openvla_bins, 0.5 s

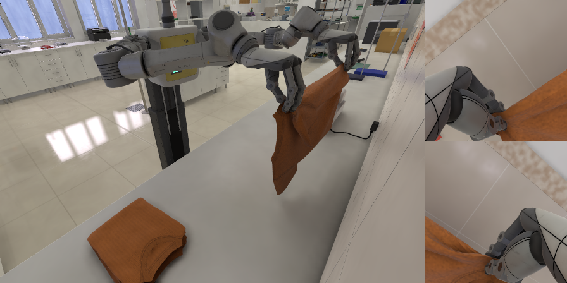R 178 -86 459, 34 91 25, 64 -3 -77, 1, tips 16 38 135, 25 54 136, 8 56 138, -11 51 132. L 468 -263 706, 34 91 25, -63 2 77, 0, tips 17 -42 135, 27 -55 136, 5 -55 136, -11 -52 132. Base. Camera 571, -4 -83 -55

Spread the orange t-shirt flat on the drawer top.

125 132 134 128 128 128 0 128 128 128 128 128 128 128 128 128 128 128 128 125 132 134 128 128 128 0 128 128 128 128 128 128 128 128 128 128 128 128 128 128 128
